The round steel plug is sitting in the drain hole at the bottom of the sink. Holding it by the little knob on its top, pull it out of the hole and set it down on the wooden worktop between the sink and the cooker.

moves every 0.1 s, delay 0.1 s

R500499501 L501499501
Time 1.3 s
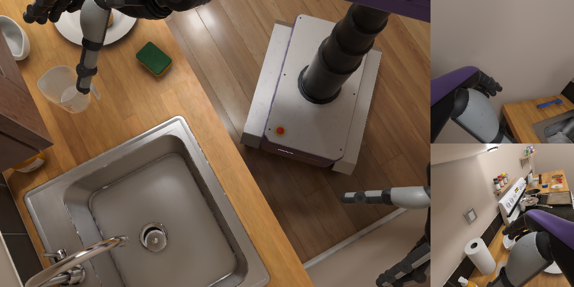C577 R420693349440565453441505581168t526481716i537682718m507683719r478684713l451681680e454600460 L590736250426561472465499594168t526518716i537318718m507317719r478316713l451319680e709784308

R500497502 L500498502
Re501502484 Le497503497
Re502507487 Le494506493
Re503511488 Le492508490
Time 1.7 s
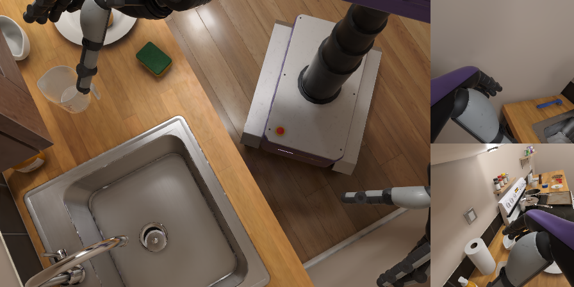C577 R420693349440565453441505581168t526482716i537682718m507683719r478684713l451681680e455601461 L590736251426561472465499594168t526518716i537318718m507317719r478316713l451319680e708784308

Re503511488 Le491508489
Re503511488 Le491508489
Re503511487 Le491508490
R500499502e503509486 L500499501e493508492
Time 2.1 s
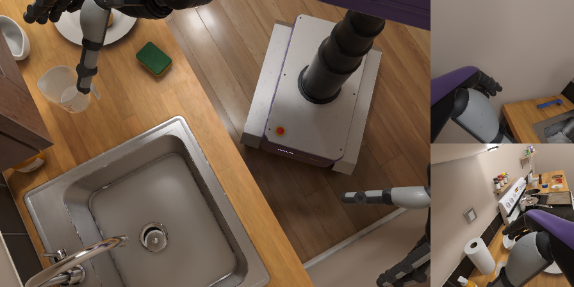C577 R420693349441565453441505581168t526482716i537682718m507683719r478684713l451681680e456607464 L590736250426561472464499593168t526518716i537318718m507317719r478316713l451319680e704788303

R500500501e502505483 Le496506494
Re500501481
hold
hold
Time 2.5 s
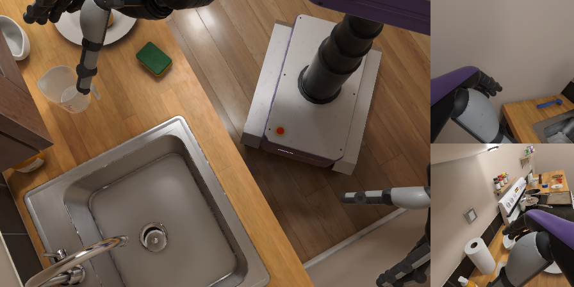C577 R420693349440565453441505581168t526481716i537682718m507683719r478684713l451681680e457611466 L590736250426561472465499594168t526518716i537318718m507317719r478316713l451319680e700790300

hold
R500500502
hold
Ri499500500m500498500
Ri497500500m500474499r500486502l500497501
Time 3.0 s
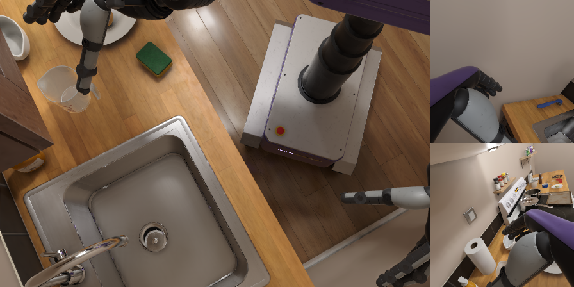C577 R420693349440565453441504581168t526482716i537682718m507683719r478684713l451681680e457611466 L590736250426561472465499594168t526518716i537318718m507317719r478316713l451319680e701790300

Ri493500500m500429477r500435492l503465511
Ri491500499m502406438r503392446l509411496
Rm504426418r504409412l513393449
Rm503466437r504456416l509429417
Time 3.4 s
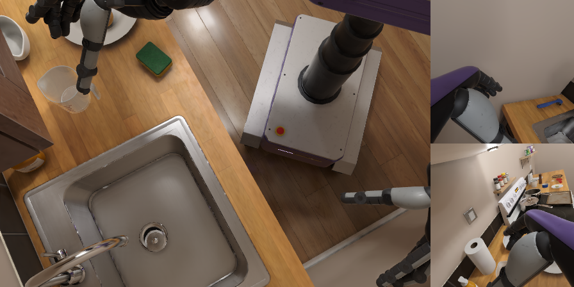C577 R420693349440565452441505581138t526482716i530681718m508610694r479613701l454639691e457611466 L590736250426561472465499594168t526518716i537318718m507317719r478316713l451319680e701790300

Rl503477434
Rm501499492r501500487l500500474
Rr500500497l501502493
Rt500502501i499496501m500500499r500501498l501502495
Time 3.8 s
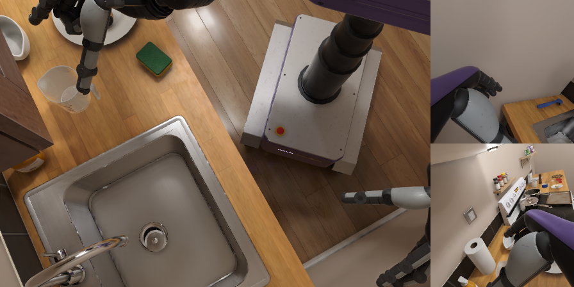C577 R420693349440565453441505581120t526481716i527678719m511576631r483570618l462567609e457611466 L590736250426561472465499594168t526518716i537318718m507317719r478316713l451319680e701790300

R503503498500498500500t500510502i500488501
R505509492501496500500t500511501i500488500
R508518485502494500500t500513501i500492499
R510524479502491500500i500492499
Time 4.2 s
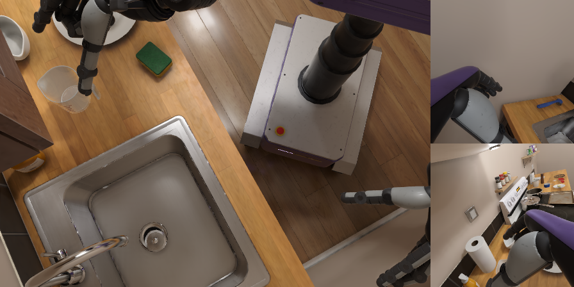C577 R421695347442565452439504579107t526488717i527666720m511576630r483570616l463569605e456611464 L590736251426561472465499594168t526518716i537318718m507317719r478316713l451319680e701790300

R512529474503488501500i500488500e485508459
R515532470504485500500i500488500e473521459
R515535468504483499500t499502498i499488500e475522461
R514536468503482499500t500509499i500488500
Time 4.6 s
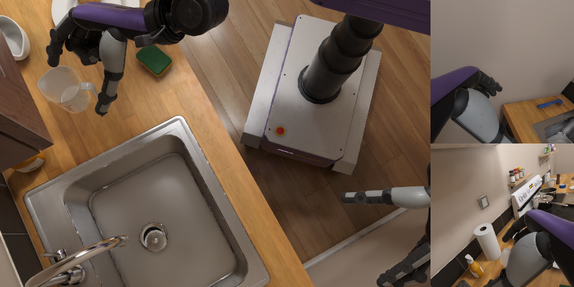C577 R426706337447567448429499570092t527498719i527656719m511576630r483570616l463569605e451615451 L590736250426561472465499593168t526518716i537318718m507317719r478316713l451319680e700790300

R515534469503482499500t500510500i500488500
R516533469503481499500t500511500i500488500
R515534469503481498500t500512500i500488499
R514535470504481498500t500511500i500488493
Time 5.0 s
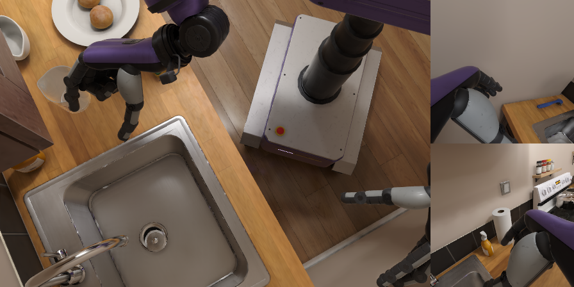C577 R434724319463572441412493547074t527508718i526639719m511576630r483570616l463569605e446619440 L590736250426561472464499593168t526518716i537318718m507317719r478316713l451319680e700789300

R513533470504481499500t500511500i501488486
R514532471503481499500t500511500i502488480
R514534471503481498500t500511500i501497491
R513534471504482498500t500511500i501497493
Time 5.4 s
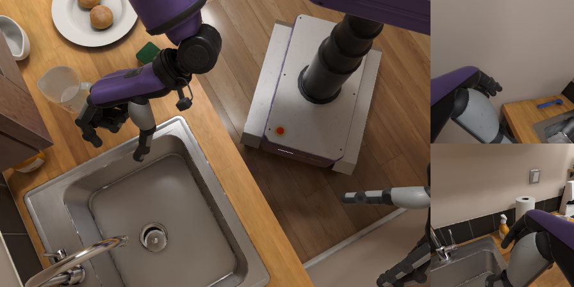C577 R441740304479577440403491522051t526522718i528621705m511576630r483570616l463569605e442624430 L590736250426561472464499593168t526518716i537318718m507317719r478316713l451319680e700789300

R512534471504482499500t500511492
R513534470503482499500t501512487
R513535470503482499500t502512482
R513536470504482499500t501509490i500499499e489528470
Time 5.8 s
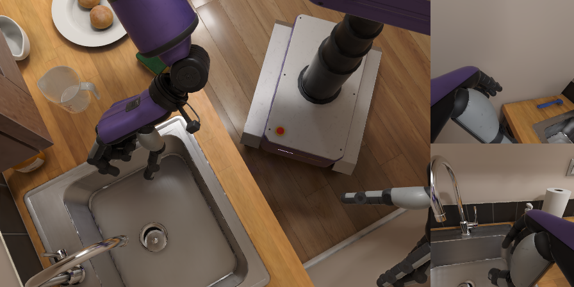C577 R448757290496582443401491494034t527537711i529619698m511576630r483570616l463569605e438631421 L590736250426561472464499593168t526518716i537318718m507317719r478316713l451319680e700789300

R513536470503483499500t500507500i501493498m500500497r500500497l500500497e483538473
R512535470502484499500t499497502i499500500m501500500r499500500l500499500e488535470
R512535471502485499500t500499495i499501501m500500501r500500501e496527464
R514535470502486499500t501500492m500500502l501500501e501525459
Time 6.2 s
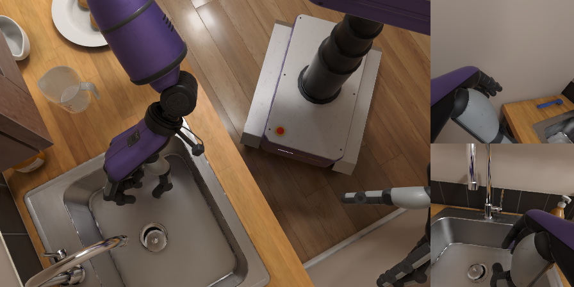C577 R454775276510586451405493469024t528546704i529615697m511576628r483570614l462569603e434642410 L590736250426561472465499594168t526518716i537318718m507317719r478316713l451319680e700789300

R513536469501488500500t501502495i500501500e504526455
R512538471500491500500t500501498e506530452
R512535473498495499500t500500499e500539459
R511531477e496545466
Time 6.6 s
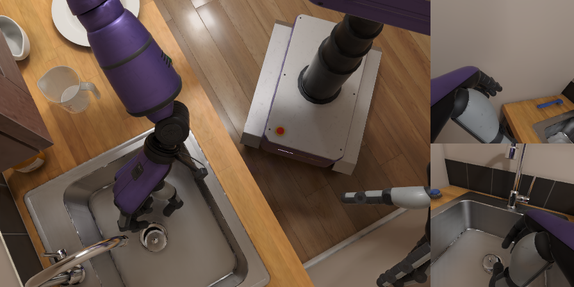C577 R461793262519589459413496451025t529546697i529618698m511576630r483570616l463568604e436650394 L590736250426561472464499593168t526518716i537318718m507317719r478316713l451319680e700789300

R507525484e499539470
R504518489e502530475
R502509494
hold
